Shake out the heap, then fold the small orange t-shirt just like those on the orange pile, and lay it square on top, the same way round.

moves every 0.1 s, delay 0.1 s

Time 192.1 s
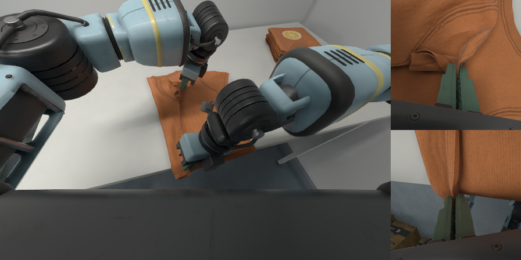C561 R496589272456589484583547531003e596533294 L489588347463592512518494598003e445532300 E500560

hold
hold
R501500501 L505501502499500499500
R502501501499500501500 L509501505
R502501501 L510501506498500499500
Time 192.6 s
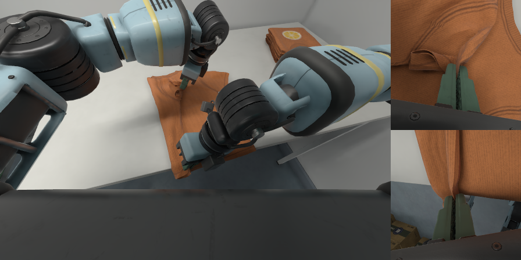C561 R496589272456588484583547531003e596533294 L490588348463592511518495598003e445532300 E500560

R501501501 L509501505498500499500
R501500501 L507501504499500498500
R501500501 L505500504499500498500
L503500503
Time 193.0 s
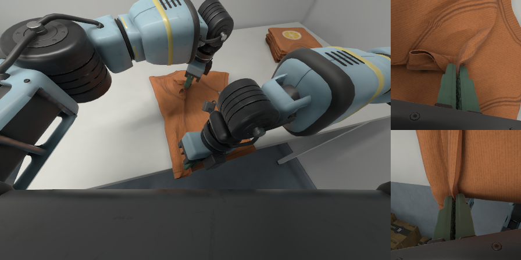C561 R497589273456588484583547530003e597534294 L493588350465593509518497598003e451533300 E500560

hold
hold
hold
R501500500500499500510 L500500500500500500510
R501500500500499499506 L501500501500500499507
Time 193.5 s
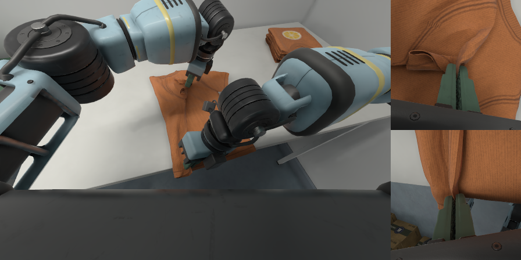C561 R497589273456588484583547530003e597534294 L494588350466593509518497598003e452533299 E500560

R501499500500500498510 L501500503500500499516
R501498500501500498500 L501499503500500499500
R501498501501500498513 L501498503501500499517
R501497501501500498500 L501498503501500498500
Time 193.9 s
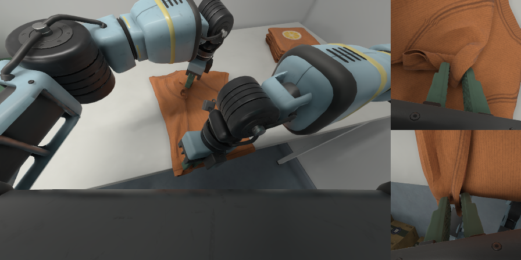C561 R498588273458589484584545531022e597533294 L494588351467594509518497598026e452533299 E500560

R502496501501500498500 L501497504501501498500
R505493501501500497500 L502494507502503498500
R508489503501500497500 L504489509503504497500
R510486506501500497500 L504486509504504496500
